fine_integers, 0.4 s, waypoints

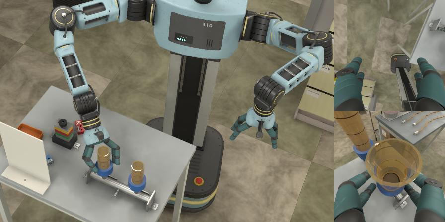R 609 -210 124, 55 44 -70, 62 -78 0, 62, tips 18 -39 131, 19 39 131, -19 39 131, -19 -38 131. L 522 253 324, 0 0 -100, 0 -100 0, 112, tips 19 66 131, 19 -66 131, -19 -66 131, -19 66 131. Base. Camera 1599 89 1720, -62 -7 -78, -19 98 7
60931,-21050,12386,-25339,-8817,-10551,6174,1845,-3889,13105,1857,3906,13070,-1857,3917,13108,-1857,-3844,13112,52207,25350,32442,31396,22,-21,11170,1857,6610,13104,1857,-6610,13103,-1857,-6611,13103,-1857,6614,13101,0,0,0

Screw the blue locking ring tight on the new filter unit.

61134,-21462,11998,-20731,-15150,-8334,5267,1846,-3388,13105,1857,3406,13070,-1857,3412,13108,-1857,-3343,13112,52200,25287,32464,31399,22,-7,11170,1857,6610,13104,1857,-6610,13103,-1857,-6611,13103,-1857,6614,13101,14,-11,-4
